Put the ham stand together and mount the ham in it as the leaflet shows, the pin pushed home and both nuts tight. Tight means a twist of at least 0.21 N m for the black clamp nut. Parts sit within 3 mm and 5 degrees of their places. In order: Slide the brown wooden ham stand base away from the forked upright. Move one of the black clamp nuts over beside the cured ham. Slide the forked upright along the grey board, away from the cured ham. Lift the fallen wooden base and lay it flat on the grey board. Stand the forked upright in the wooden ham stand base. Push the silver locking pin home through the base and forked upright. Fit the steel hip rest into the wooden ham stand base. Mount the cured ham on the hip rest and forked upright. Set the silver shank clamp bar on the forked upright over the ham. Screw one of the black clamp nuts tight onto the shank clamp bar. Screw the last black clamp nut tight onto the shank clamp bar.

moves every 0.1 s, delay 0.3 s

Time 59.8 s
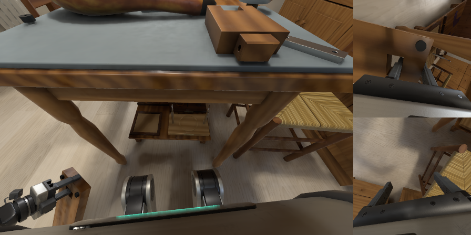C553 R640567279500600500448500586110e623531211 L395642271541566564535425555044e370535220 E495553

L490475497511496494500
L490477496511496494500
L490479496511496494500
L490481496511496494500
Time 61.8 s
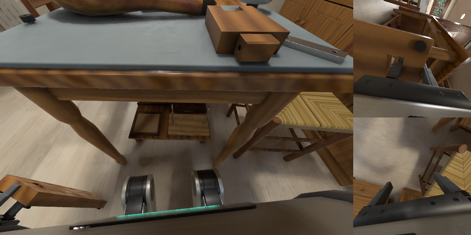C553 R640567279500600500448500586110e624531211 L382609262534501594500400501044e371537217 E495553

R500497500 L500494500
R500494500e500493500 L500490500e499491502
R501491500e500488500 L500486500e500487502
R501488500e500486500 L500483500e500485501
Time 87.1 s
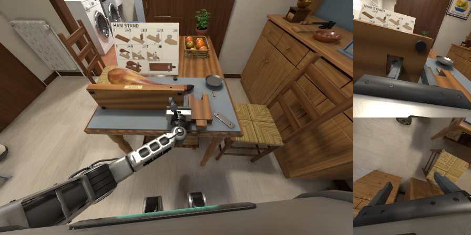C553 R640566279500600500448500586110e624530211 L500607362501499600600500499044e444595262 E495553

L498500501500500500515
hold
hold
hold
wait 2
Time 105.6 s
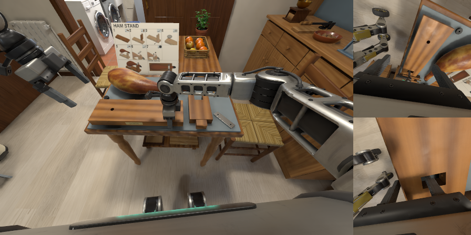C553 R491619334500600500500500600066e558551311 L416571328535594504489500599110e377540259 E495553

R531497524500470500500e518490500
R534500526500468500500
R534500527500466500500
R535501527500466500500
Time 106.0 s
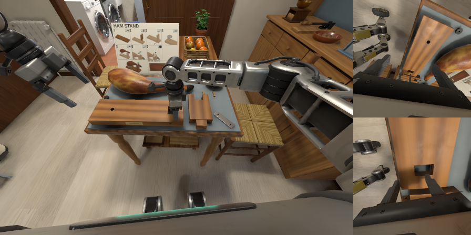C553 R497609339500600500479500598054e563546312 L416571328535594504489500599110e377540259 E495553

R535501527500466500500
R534501527501466500500
R534500527501465500500
R535500526500466500500
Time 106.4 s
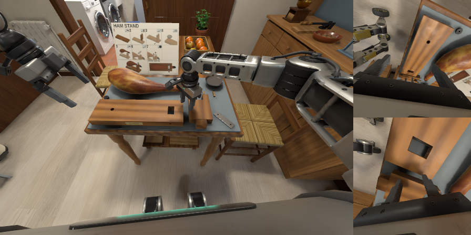C553 R512609351500600500435500576053e571543311 L416571328535594504489500599110e377540259 E495553

R533501525500467500500
R530501523501470500500e500495502
R522501517501478500500e499497501
R513500511501486499500e498498501
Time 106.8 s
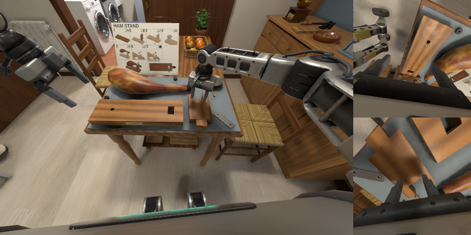C553 R526610362499600500406500535053e575543310 L416571328535594504489500599110e377540259 E495553

R506501504500493499500e498499501
Re499502500
hold
hold
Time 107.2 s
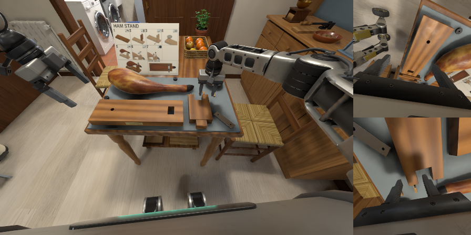C553 R536610370500600500400500502053e574541310 L416571328535594504489500599110e377540259 E495553

R499506500
R499512499
R499518499
R500521500
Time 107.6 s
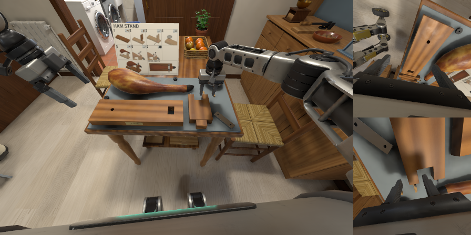C553 R537610371500600500400500500053e574542310 L416572328535594504489500599110e377540259 E495553

R500520500
R500516500
R499511499
R500506500
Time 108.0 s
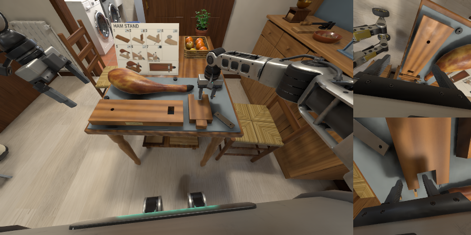C553 R536617370500600500400500500053e572546310 L416572328535594504489500599110e377540259 E495553

R500503500
hold
hold
R500500500500500500460
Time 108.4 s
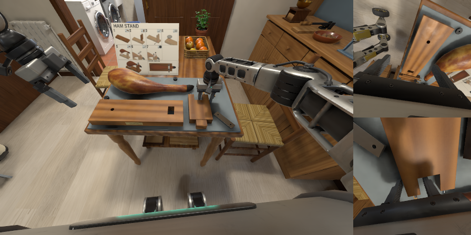C553 R536623370500600500400500500053e571548310 L416572328535594504489500599110e377540259 E495553

R500500500500500500460
R500500500500500500462
R500500500
hold
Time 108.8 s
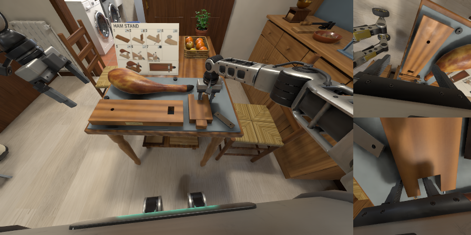C553 R536623370500600500400500500038e570549310 L416572328535594504489500599110e377540259 E495553

hold
R500488502508500500500
R501476505517500500500e535482494
R501463507525500500500e542476490
R500453507528500500500
R499450507531500500500
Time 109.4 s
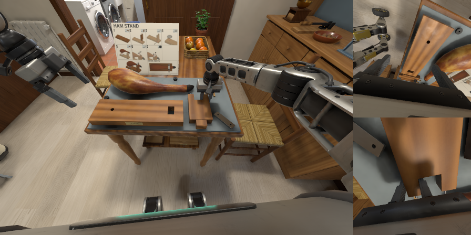C553 R536621370500600504400500500032e574548309 L416572328535594504489500599110e377540259 E495553

R499452507533500500500
R499456506534499500500
R499459506534499500500
R499465505535500500500
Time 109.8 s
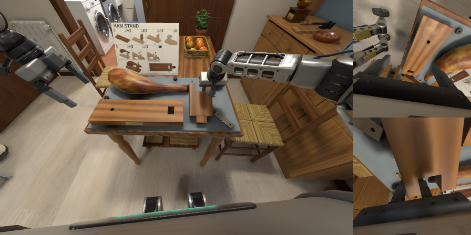C553 R537603374501589546400501500032e591538304 L416572328535594504489500599110e377540259 E495553

R499470505535500500500
R500477504535499500500
R499482503535498500500
R490483499527491501500
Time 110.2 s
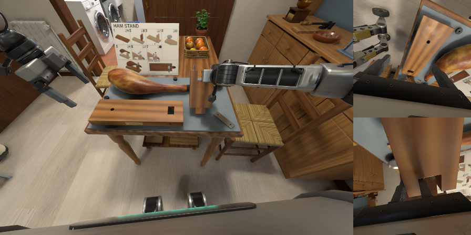C553 R537586376501553585400501501032e599540298 L416572328535594504489500599110e377540259 E495553

R478480495517481501500
R470476491509473501500
R465474488503467501500e518482489
R463473487501465501500e516482490
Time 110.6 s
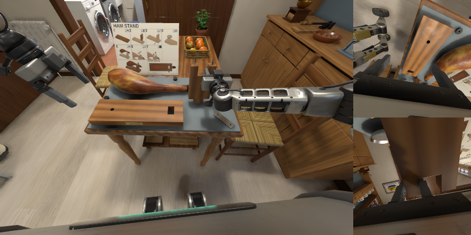C553 R535578377495508600400500495032e599549295 L416572328535594504489500599110e377540259 E495553

R463475486501465500500e511489492
R471483488501473500500e506500494
R482490492500483500500e502510495
R488494494500488500500e500513496
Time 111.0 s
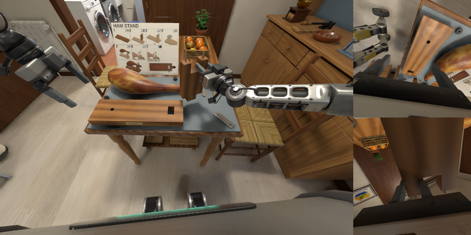C553 R520568372451500587413499451032e606543291 L416571328535594504489500599110e377540259 E495553

R489494495501489500500e498509499
R488495495500489501500e497504502
R488495495500490501500e496491507
R486495494500488501500e493477514
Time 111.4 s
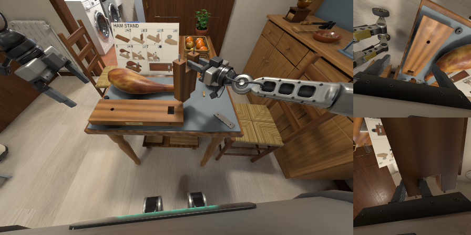C553 R511563368426500567433500426032e608545289 L416571328535594504489500599110e377540259 E495553

R479496490500483501500e486467521
R474498487499478501500
R471499485499474500500
R467502482500470500500
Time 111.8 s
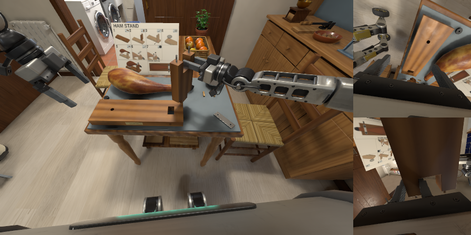C553 R506561366416499554446501416032e606542292 L416571328535594504489500599110e377540259 E495553

R469505482500472500500
R480513488499482500500
R491515494499492501500
hold
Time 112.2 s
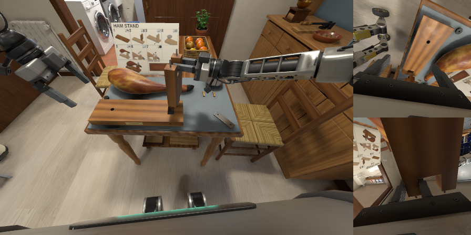C553 R493562359402500518482501402032e592529304 L416571328534594504489500599110e377540259 E495553

hold
R500498500
hold
R500500500
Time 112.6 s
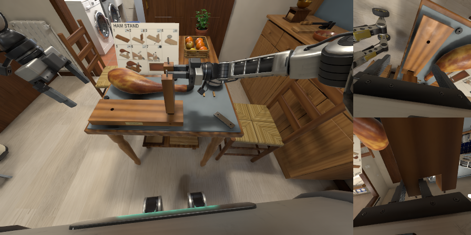C553 R488567355400500500500500400032e583531308 L416572328535594504489500599110e377540259 E495553

R501500500499500501500
R501501500
R501503500499500502500
R500504500
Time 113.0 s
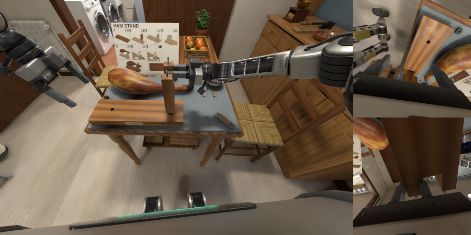C553 R488567356400500500500500400032e584531308 L416572328535594504489500599110e377540259 E495553

R500504500
R500504500
R500505500
R500505500
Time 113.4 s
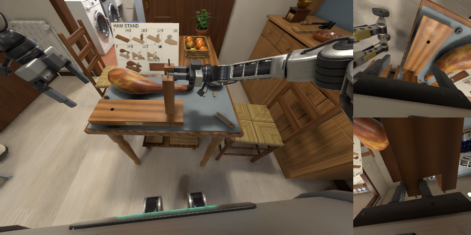C553 R488569356400498500500499400032e583533308 L416572328535594504489500599110e377540259 E495553

R500505500
R500504500
R500504500
R500504500
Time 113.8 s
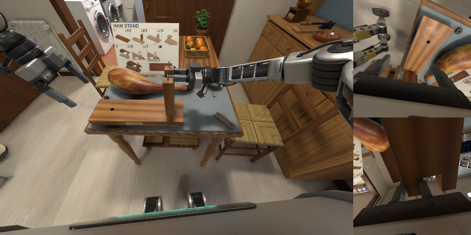C553 R488571356400498500500499400032e582534308 L416572328535594504489500599110e377540259 E495553

R500504500
R500504500
R500505500
R500504500
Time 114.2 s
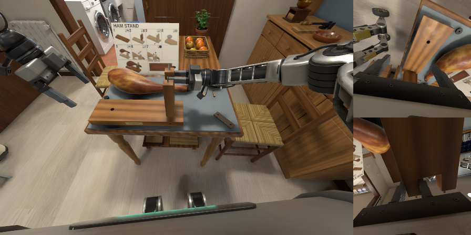C553 R488574356400498500500499400032e582536308 L416572328535594504489500599110e377540259 E495553

R500504500
R500504500
R500505500
R500504500
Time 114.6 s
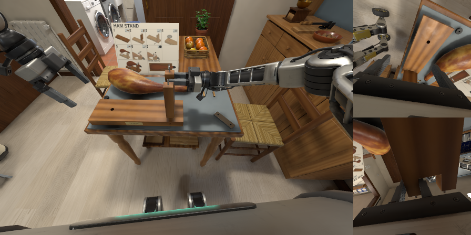C553 R488576356400498500500499400032e581537309 L416572328535594504489500599110e377540259 E495553

R500502500
R500502500500500500500
hold
hold
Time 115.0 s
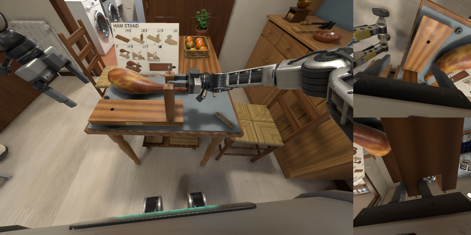C553 R488578356400498500500499400032e580539309 L416571328535594504489500599110e377540259 E495553

R500500500
hold
hold
hold
R500499500
hold
hold
hold
R500500500500500500520
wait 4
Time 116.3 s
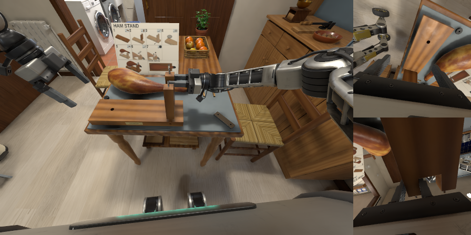C553 R488578356400498500500500400041e580539309 L416571328535594504489500599110e377540259 E495553

hold
R507501500
R516502501
R527502501499503501500
R532501502498507502468
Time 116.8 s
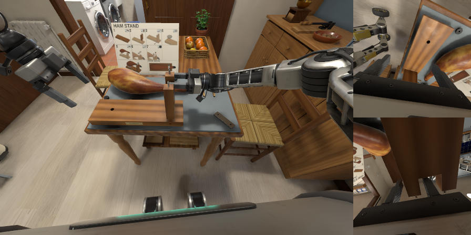C553 R488578356400498500500500400052e580539309 L416572328535594504489500599110e377540259 E495553

R528499505495515505500
R521497508492524508500
R517497510490530510500
R516498511489531510500
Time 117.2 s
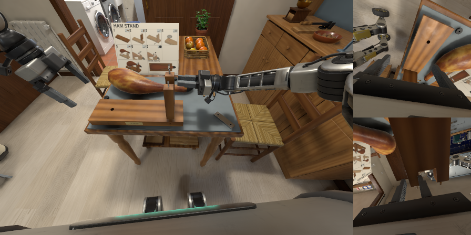C553 R500578357400496508492497400020e588538306 L416571328535594504489500599110e377540259 E495553

R516499510488530510500
R516500510486528510500
R516502509484525511500e507533476
R516502508482523512500e503526482
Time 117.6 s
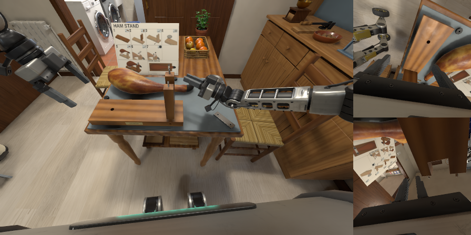C553 R507577361415487551452478415020e601546295 L416571328535594504489500599110e377540259 E495553

R516503507480522513500e500511493
R515505508478521514500
R514508507476520516500
R513509506476520518500
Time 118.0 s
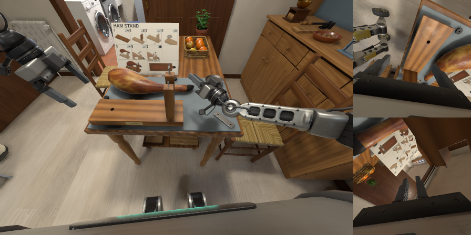C553 R514577365441493581432450446020e605559285 L416571328535594504489500599110e377540259 E495553

R510511505477519520500
R508512505477518521500
R506513504477518521500
R505514503477518520500
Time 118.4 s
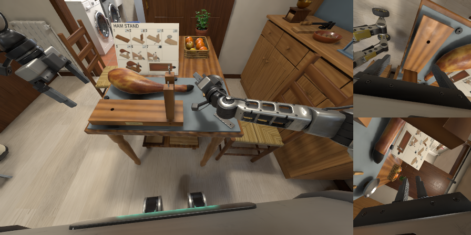C553 R520581368467513594439422489020e603560287 L416572328535594504489500599110e377540259 E495553

R503515502476518519500
R501516502474518518500e484498514
R499517501473516516500
R498517500472514515500
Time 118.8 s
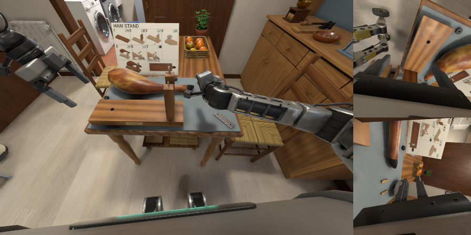C553 R522587369485539591468411532020e598562290 L416572328535594504489500599110e377540259 E495553

R496518498470511515500
R494517497469507515500
R493516496469503514500
R491515496468500514500
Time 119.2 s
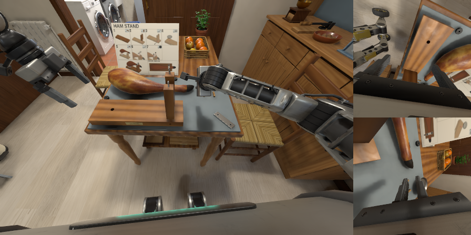C553 R522594370491570571499429571020e591561296 L416572328535594504489500599110e377540259 E495553

R491514495468499514500
R491512495469498514500
R492509495475498512500
R494506497484499509500
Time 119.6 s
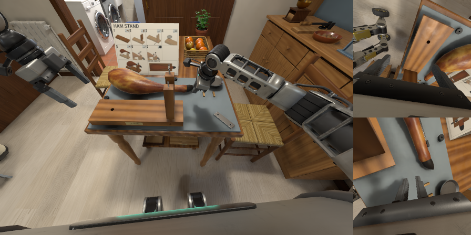C553 R519601368477592531513471595020e584560301 L416572328535594504489500599110e377540259 E495553

R497503498491499504500
R500501500497500501500
R500500500
hold
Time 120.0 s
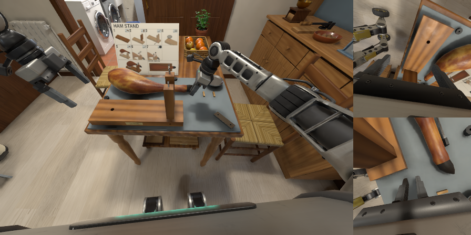C553 R516604366462593500512505599020e574559305 L416572328535594504489500599110e377540259 E495553

R500500500500500500500
B505500503
R500500500 B517500509
B532501518
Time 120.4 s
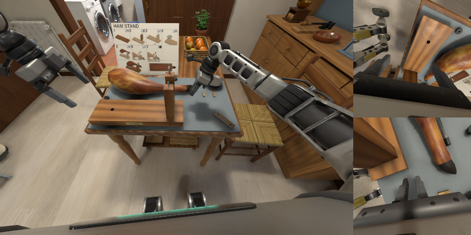C553 R515604366462592499513507599020e573559305 L416572328535594504489500599110e377540259 E495553

B546501525
B554501529
R499501501 B555501530
B550501528
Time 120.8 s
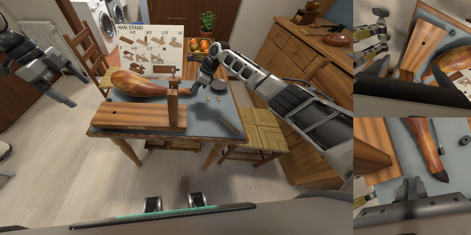C553 R515604366462592499512507599020e574559302 L416572328534594504489500599110e378540258 E495553

L499500499 B541501523
B527501515
R502499499 L501499499 B511501506
hold
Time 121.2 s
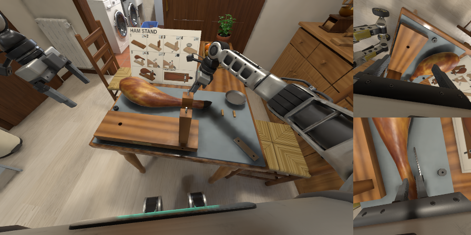C553 R515605366462592498512507599020e574559302 L416572328535594504489500599110e378540258 E495553

hold
hold
hold
hold
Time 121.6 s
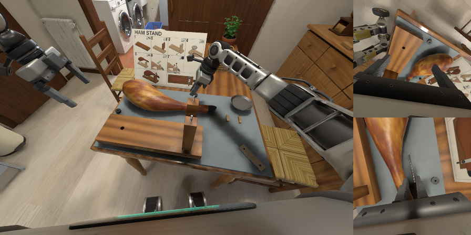C553 R516604366462592498512507599020e573559306 L416572328535594504489500599110e377540260 E495553

hold
R500504500
R499509500501500500500
R498516500
R498522501502501500500
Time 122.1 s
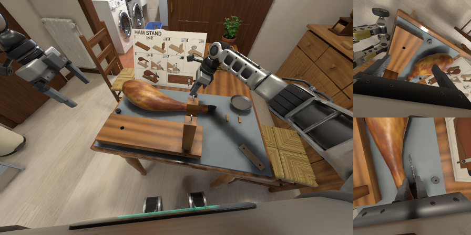C553 R516605366462592498512507599020e573559305 L416572328535594504489500599110e377540259 E495553

R498524501502501499500
R497522501502501499500
R496518500
R496514500
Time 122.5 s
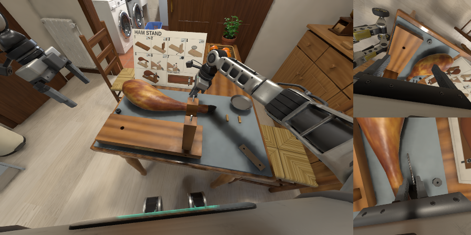C553 R515612366462593501513505599020e573561304 L416572328535594504489500599110e377540259 E495553

R495512501
R495512501
R496510502
R497508503501500500500
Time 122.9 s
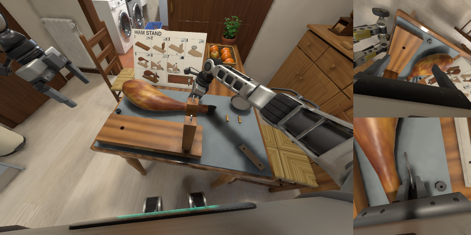C553 R513620367463593502514503599020e570564303 L416572328535594504489500599110e377540259 E495553

R500505507
R501502510502500500516
R501499512
R503499510502500500500
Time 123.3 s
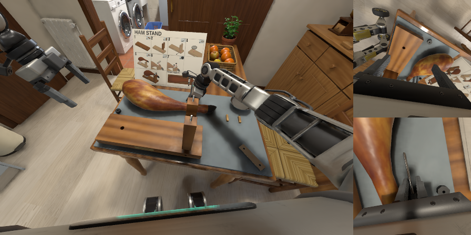C553 R512624368463593502514503599020e567565303 L416572328535594504489500599110e377540259 E495553

R505493504
R509488498
R518484495
R526484494500500501500
